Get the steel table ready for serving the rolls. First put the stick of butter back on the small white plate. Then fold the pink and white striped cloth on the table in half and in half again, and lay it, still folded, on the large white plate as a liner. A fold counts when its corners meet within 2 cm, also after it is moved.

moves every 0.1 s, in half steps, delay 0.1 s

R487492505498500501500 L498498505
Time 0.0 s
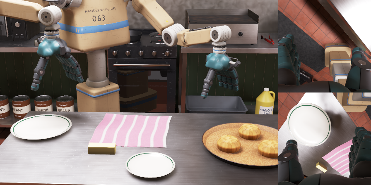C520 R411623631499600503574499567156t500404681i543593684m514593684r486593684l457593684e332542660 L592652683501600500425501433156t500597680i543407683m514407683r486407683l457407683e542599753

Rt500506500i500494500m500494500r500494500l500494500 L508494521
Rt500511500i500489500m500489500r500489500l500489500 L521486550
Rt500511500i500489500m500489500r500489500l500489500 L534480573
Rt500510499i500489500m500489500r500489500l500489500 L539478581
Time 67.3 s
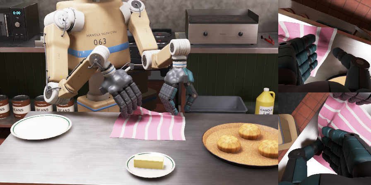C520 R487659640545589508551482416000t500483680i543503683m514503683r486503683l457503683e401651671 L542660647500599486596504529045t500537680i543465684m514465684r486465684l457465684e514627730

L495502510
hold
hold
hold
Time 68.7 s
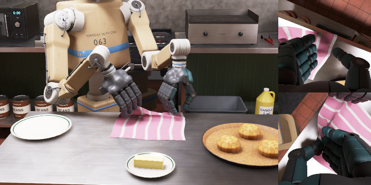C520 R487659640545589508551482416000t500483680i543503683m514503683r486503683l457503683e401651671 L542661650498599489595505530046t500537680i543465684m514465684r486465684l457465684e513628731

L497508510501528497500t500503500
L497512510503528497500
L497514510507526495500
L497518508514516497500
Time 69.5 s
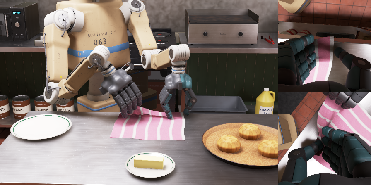C520 R487659640545589508551482416000t500483680i543503683m514503683r486503683l457503683e401651671 L541666652500600500600500503055t500542680i543461684m514461684r486461684l457461684e513625729

hold
L498504507500500500500
Lt500498500i500503500m500503500r500503500l500503500
R503500503 L498504505t500495500i500505500m500505500r500505500l500505500
R507500506 L496504506i500505500m500505500r500505500l500505500
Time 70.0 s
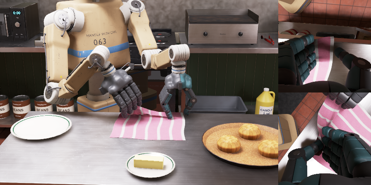C520 R487659640545589508551482416000t500483680i543503683m514503683r486503683l457503683e402651671 L541666652500600500600500503055t500542680i543461684m514461684r486461684l457461684e513625729

R508500505 Li500505500m500505500r500505500l500505500
R507502506 Lt500495500i500505500m500505500r500505500l500505500
R507502506 Lt500495500i500505500m500505500r500505500l500505500
R507500506 Li500505500m500505500r500505500l500505500
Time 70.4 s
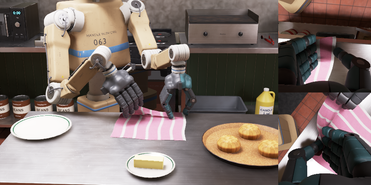C520 R489660641545589508551482416000t500483680i543503683m514503683r486503683l457503683e404651672 L541666652500600500600500503046t500539680i543467684m514467684r486467684l457467684e513625729

R507500506 L496506506t500495500i500505500m500505500r500505500l500505500
R507500506 Lt500495500i500505500m500505500r500505500l500505500
R507500506 L494506507i500505500m500505500r500505500l500505500
R508500505 Lt500495500i500505500m500505500r500505500l500505500
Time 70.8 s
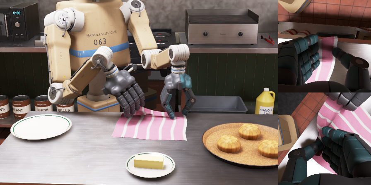C520 R490660642545589508551482416000t500483680i543503683m514503683r486503683l457503683e406652674 L541666652500600500600500503036t500535680i543473683m514473683r486473683l457473683e513625729

R508502505 Lt500495500i500505500m500505500r500505500l500505500
R507502506 L496506506i500505500m500505500r500505500l500505500
R507500506 Lt500495500i500505500m500505500r500505500l500505500
R507500506 Li500504500m500504500r500504500l500504500
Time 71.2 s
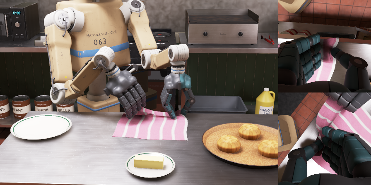C520 R492661642545589508551482416000t500483680i543503683m514503683r486503683l457503683e408653675 L541666652500600500600500503027t500531680i543478683m514478683r486478683l457478683e512625729

L496504506t500496500i500504500m500504500r500504500l500504500
Lt500496500i500504500m500504500r500504500l500504500
L494506507t500496500i500504500m500504500r500504500l500504500
Lt500496500i500504500m500504500r500504500l500504500
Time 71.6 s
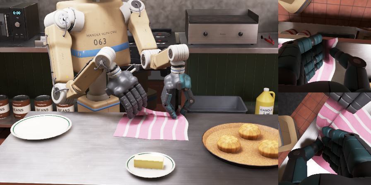C520 R493661642545589508551482416000t500483680i543503683m514503683r486503683l457503683e409653676 L541666652500600500600500503019t500528680i543483683m514483683r486483683l457483683e512625729

Lt500496500i500504500m500504500r500504500l500504500
Lt500496500i500504500m500504500r500504500l500504500
Lt500496500i500504500m500504500r500504500l500504500
L496504506t500496500i500504500m500504500r500504500l500504500
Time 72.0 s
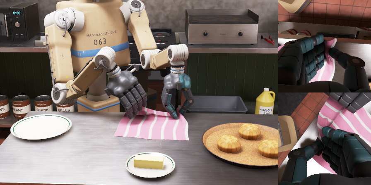C520 R493661642545589508551482416000t500483680i543503683m514503683r486503683l457503683e409653676 L540666652501600500600499503011t500525680i543488683m514488683r486488683l457488683e512626729

Lt500496500i500504500m500504500r500504500l500504500
Lt500496500i500504500m500504500r500504500l500504500
Lt500496500i500504500m500504500r500504500l500504500
Lt500496500i500504500m500504500r500504500l500504500
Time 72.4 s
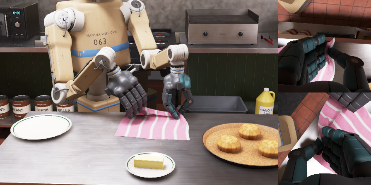C520 R493661642545589508551482416000t500483680i543503683m514503683r486503683l457503683e409653676 L540666652501600500600499503004t500522680i543492683m514492683r486492683l457492683e512625729

Lt500496500
Lt500496500
Lt500496500
Lt500496500
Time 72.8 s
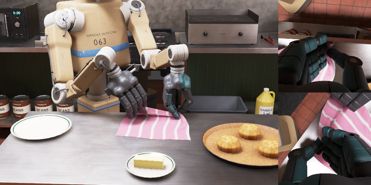C520 R493661642545589508551482416000t500483680i543503683m514503683r486503683l457503683e409653676 L540666652500600500600500503000t500519680i543496683m514496683r486496683l457496683e512625729

Lt500495500
hold
Lt500495500i500501500m500501500r500501500l500501500
Lt500495498i500502499m500502499r500502499l500502499
Lt500486494i500506498m500506498r500506498l500506498
Lt500478490i500510496m500510496r500510496l500510496
Lt500477488i500510495m500510495r500510495
Lt500477489
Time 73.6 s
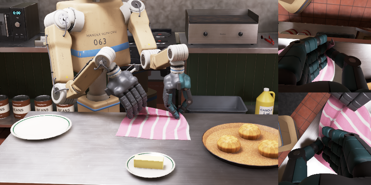C520 R493661642545589508551482416000t500483680i543503683m514503683r486503683l457503683e409653676 L540666652501600500600499503000t500517680i543496683m514496683r486496683l457496683e512625728

Ll500510496
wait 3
L496496500
L495488493
L495490482
L496498478
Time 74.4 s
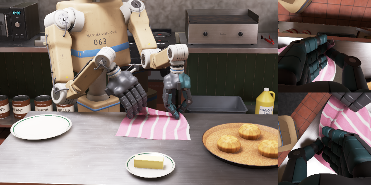C520 R493661642545589508551482416000t500483680i543503683m514503683r486503683l457503683e409653676 L540665650500600500600500503000t500517680i543496683m514496683r486496683l457497683e512624727

L495506482
L497508493
L498506501
hold
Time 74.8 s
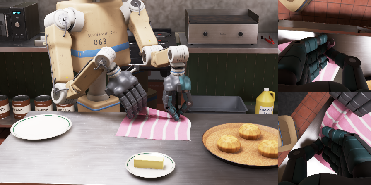C520 R493661642545589508551482416000t500483680i543503683m514503683r486503683l457503683e409653676 L540666645500600501600500503000t500517680i543496683m514496683r486496683l457497683e513619725

hold
hold
hold
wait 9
L498504507t500478489i500509496m500509496r500509496l500509496
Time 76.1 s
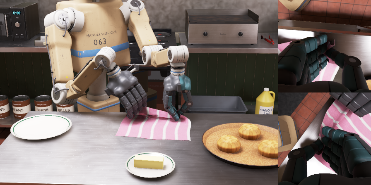C520 R493661642545589508551482416000t500483680i543503683m514503683r486503683l457503683e409653676 L540666645500600500600500503000t500517680i543496683m514496683r486496683l457497683e513619725

L500504506t500487493i500500498m500500498r500500498l500500498
L502504506t500505498i500483500m500483500r500483500l500483500
Lt500518500i500475500m500475500r500475500l500475500
L500502506t500523501i500480500l500479500
L499502509i500484500m500480500r500479500l500480500
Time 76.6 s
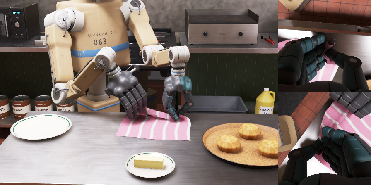C520 R493661642545589508551482416000t500483680i543503683m514503683r486503683l457503683e409653676 L541666645500600500600500503007t500518678i543485683m514485683r486485683l457485683e514619725

L499502509t500515501i500490500m500487500r500485500l500483500
L499502509t500512501m500493500r500493500l500492500
L501502508t500509501m500498500r500498500l500498500
L501502508t500504501i500500501m500499500r500499500l500499500
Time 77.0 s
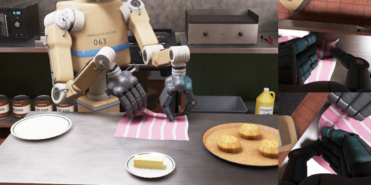C520 R493661642545589508551482416000t500483680i543503683m514503683r486503683l457503683e409653676 L541666645500600500600500503045t500536680i543466683m514466683r486466683l457466683e514619725

L500502506t500495500i500502500m500502500r500502500l500502500
L500502506t500487497i500504499m500504499r500504499l500504499
L501502508t500480496i500507499m500507499r500507499l500507499
Lt500483496
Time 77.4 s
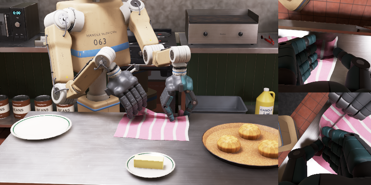C520 R493661642545589508551482416000t500483680i543503683m514503683r486503683l457503683e409653676 L542666645500600500600500503043t500536680i543467683m514467683r486467683l457467683e515618725

L499500509t500490498
L501500508t500498500i500503500m500503500r500503500l500503500
L500500506t500502502
L498498507t500504503i500501501m500501501r500501501l500501501
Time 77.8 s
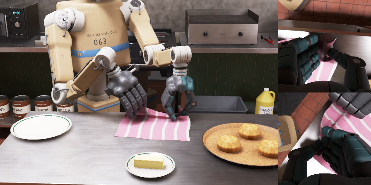C520 R493661642545589508551482416000t500483680i543503683m514503683r486503683l457503683e409653676 L543666645500600500600500503024t500522677i543472682m514472682r486472682l457472682e515618725

L498484507t500504502
L498472505
L498476505t500502501
Lt500509501i500495500m500495500r500495500l500495500
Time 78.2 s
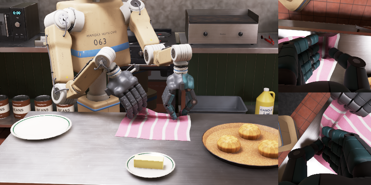C520 R493661642545589508551482416000t500483680i543503683m514503683r486503683l457503683e409653676 L543664645500600500600500503026t500526679i543473683m514473683r486473683l457473683e516617724

Lt500511501i500494500m500494500r500494500l500494500
hold
L496498506
hold
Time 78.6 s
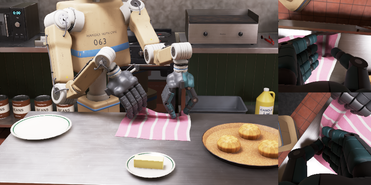C520 R493661642545589508551482416000t500483680i543503683m514503683r486503683l457503683e409653676 L543663645500600500600500503039t500533680i543468683m514468683r486468683l457468683e516617724

L496498506i500499500m500499500r500499500l500499500
hold
hold
L502500510500488500500
L508500514500474500500
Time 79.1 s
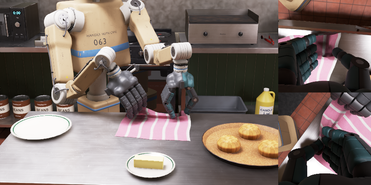C520 R493661642545589508551482416000t500483680i543503683m514503683r486503683l457503683e409653676 L543662645500600500600500504043t500536680i543467683m514467683r486467683l457467683e516617724

L510500515500468500500
L510500515500466500500
L509500518500466500500
L509500518500468500500
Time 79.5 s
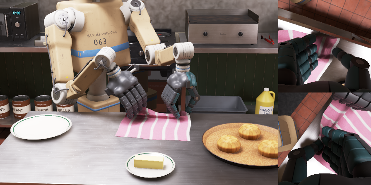C520 R493661642545589508551482416000t500483680i543503683m514503683r486503683l457503683e409653676 L545663647500600500596500530043t500536680i543467683m514467683r486467683l457467683e517618725

L510502515500468500500
L510502515500468500500
L505514513500476500500
L502522510500488500500
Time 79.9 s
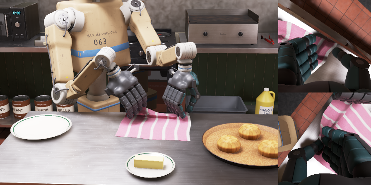C520 R493661642545589508551482416000t500483680i543503683m514503683r486503683l457503683e409653676 L548664650500600500585500552043t500536680i543467683m514467683r486467683l457467683e519620727

L499518509500496500500
L498504507499500498500
hold
hold
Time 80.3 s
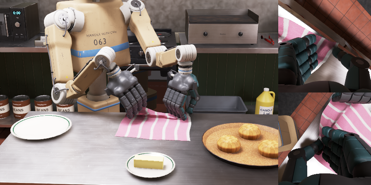C520 R492661642545589508551482416000t500483680i543503683m514503683r486503683l457503683e409653676 L548666650500600500583500555043t500536680i543467683m514467683r486467683l457467683e519621728

L495504504t500498500i500502500m500502500r500502500l500502500
L493504503t500496500i500504500m500504500r500504500l500504500
L491504504i500504500m500504500r500504500l500504500
L493504503i500504500m500504500r500504500l500504500
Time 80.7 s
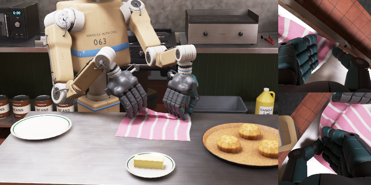C520 R493661643545589508551482416000t500483680i543503683m514503683r486503683l457503683e409653676 L548666650500600500583500555040t500535680i543469683m514469683r486469683l457469683e518621728

L493504503t500496500i500504500m500504500r500504500l500504500
L493504503i500504500m500504500r500504500l500504500
L493504503t500496501i500504501m500504501r500504501l500504501
L493504503i500504501m500504501r500504501l500504501
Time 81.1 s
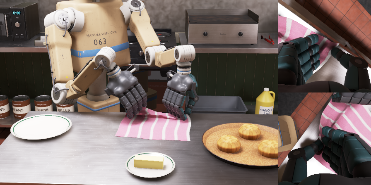C520 R493661642545589508551482416000t500483680i543503683m514503683r486503683l457503683e409653676 L547666649500600500583500555032t500532680i543474683m514474683r486474683l457474683e518621727

L491504505t500496500i500504500m500504500r500504500l500504500
L491504505t500495500i500505500m500505500r500505500l500505500
L493504503t500495500i500505500m500505500r500505500l500505500
L493504503t500495500i500505500m500505500r500505500l500505500
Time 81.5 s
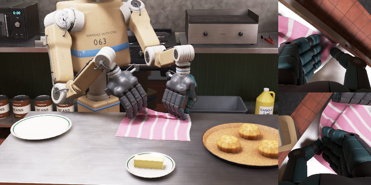C520 R493661642545589508551482416000t500483680i543503683m514503683r486503683l457503683e409653676 L546666648500600500583500555024t500529680i543479683m514479683r486479683l457479683e517620727

L491504504t500495500i500505500m500505500r500505500l500505500
L491504504t500495500i500505500m500505500r500505500l500505500
L491504504t500495500i500505500m500505500r500505500l500505500
Lt500495500i500505500m500505500r500505500l500505500
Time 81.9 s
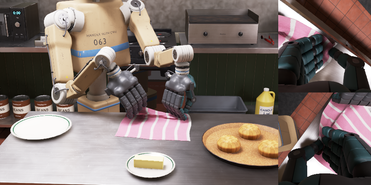C520 R493661642545589508551482416000t500483680i543503683m514503683r486503683l457503683e409653676 L545666647500600500583500556014t500524680i543485683m514485683r486485683l457485683e517620726

L494504507t500495500i500505500m500505500r500505500l500505500
L494504507i500504500m500504500r500504500l500504500
Lt500495500i500504500m500504500r500504500l500504500
Li500504500m500504500r500504500l500504500
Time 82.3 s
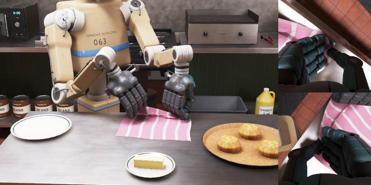C520 R493661642545589508551482416000t500483680i543503683m514503683r486503683l457503683e409653676 L544666647500600500583500555004t500520680i543490683m514490683r486490683l457490683e516620726

Lt500496500i500504500m500504500r500504500l500504500
Lt500495500i500504500m500504500r500504500l500504500
Li500504500m500504500r500504500l500504500
Lt500495500
Lt500495500
Lt500499500i500501500m500501500r500501500l500501500
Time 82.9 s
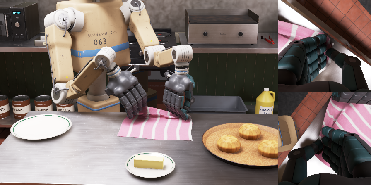C520 R493661642545589508551482416000t500483680i543503683m514503683r486503683l457503683e409653676 L544666647500600500583500556000t500517681i543495684m514495684r486495684l457495684e516620726

L496506506t500490496i500505498m500505498r500505498l500505498
Lt500482491i500509496m500509496r500509496l500509496
Lt500476488i500511495m500511495r500511495l500511495
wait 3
R500490504e515484488 L498498507e515462488
R499478503e515472488 L498486507e515448488
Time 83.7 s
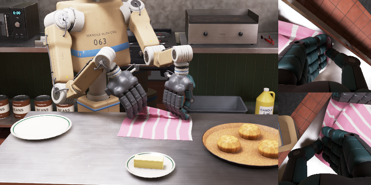C520 R493661642545589508551482416000t500483680i543503683m514503683r486503683l457503683e409653676 L544666647500600500583500555000t500516680i543496684m514496684r486496684l457496684e516620726

R501464502e513458489 L498468507e515434488
R500454504e515450488 L496452506e516424485
R498446507e515446484 L496444506e515420484
R500452504e516448485 L496450506e516422485
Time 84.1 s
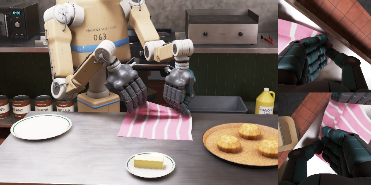C520 R493653642545589508551482416000t500483680i543503683m514503683r486503683l457503683e409646676 L544658647500600500583500555000t500516680i543496684m514496684r486495684l457496684e516613726

R501458502e515450488 L497458508e516424485
R500460504e514450491 L497462508e516424485
R500456504e513450489 L498458505e516422485
R500458504e515450488 L498456505e518422485
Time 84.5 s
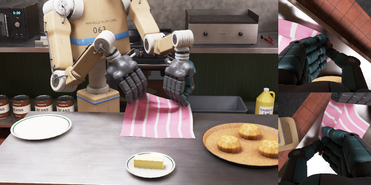C520 R493643642545589508551482416000t500483680i543503683m514503683r486503683l457503683e409637675 L544649647500600500583500555000t500516680i543496684m514496684r486495684l457496684e516604726

R499460503e515450488 L497458508e516424485
R500460504e515450488 L497460508e516424485
R500460504e515452490 L497462508e516424485
R500458504e515450488 L497460508e518422485
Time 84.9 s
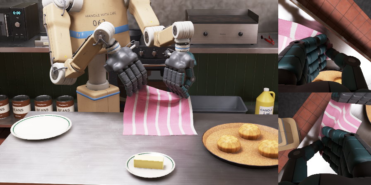C520 R493634642545589508551482416000t500483680i543503683m514503683r486503683l457503683e409628675 L544640647500600500583500555000t500516680i543496684m514496684r486495684l457496684e516595726

R500458504e515450488 L496460506e517420483
R500466504e514452492 L496466506e517422483
R500478504e513460495 L497478508e516430485
L498490507
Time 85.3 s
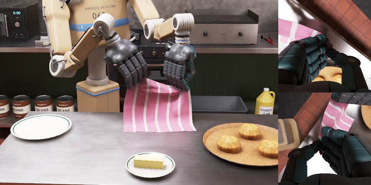C520 R493626642545589508551482416000t500483680i543503683m514503683r486503683l457503683e409619676 L544632647500600500583500555000t500516680i543496684m514496684r486496684l457496684e516586726

hold
hold
hold
hold
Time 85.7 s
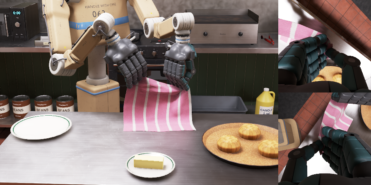C520 R493626642545589508551482416000t500483680i543503683m514503683r486503683l457503683e409618677 L544632647500600500583500555000t500516680i543496684m514496684r486495684l457496684e516585727

hold
hold
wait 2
R497488510504498499500 L495484510493500503500
R496476519505498496500 L497470516485500506500
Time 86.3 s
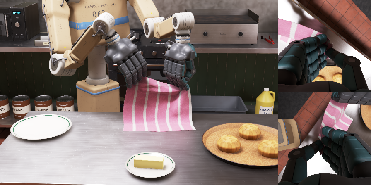C520 R493626643545589508551483416000t500483680i543503683m514503683r486503683l457503683e409618677 L544631647500600499583501555000t500516680i543496684m514496684r486495684l457496684e516585727

R495464527506498493500 L499458520478500510500
R495458532508498493500 L500450522473502512500
R495456532510498492500 L500446523471502513500
R495456532512498491500 L498444524471500513500
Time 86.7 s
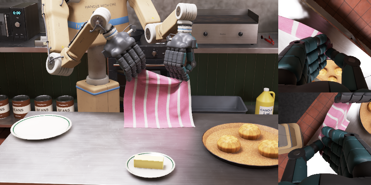C520 R492618648549586513551484415000t500483680i543503683m514503683r486503683l457503683e406616674 L544622651492598481583517554000t500516680i543496684m514496684r486496684l457496684e518592733

R494456534511496489500 L498444524471500515500
R493456537511496489500 L499446526471502515500
R494456545511498489500 L501448536472500517500
R496458557510498488500 L501450549473500519500
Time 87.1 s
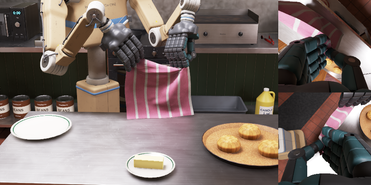C520 R490609655555581521551488415000t500483680i543503683m514503683r486503683l457503683e401613669 L544609655483590460580537547000t500516680i543496684m514496684r486495684l457496684e524599743

R497468572510498486500 L503460563477502519500
R497482578508500486500 L502476572483504517500
R499508565507500489500 L500506562490502508500
R498534546503498492500 L499532543496498500500
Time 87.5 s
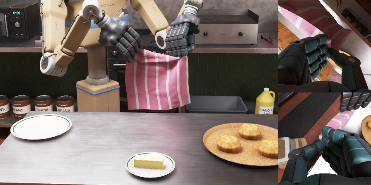C520 R490603670563574526550487414000t500483680i543503683m514503683r486503683l457503683e399616673 L544603668473580447576552540000t500516680i543496684m514496684r486496684l457496684e533605758

R498544522503498497500 L497544520499498496500
R498540505 L496538506502498493500
R499522498501500502500 L497522499
R498506501 L498506501501500497500
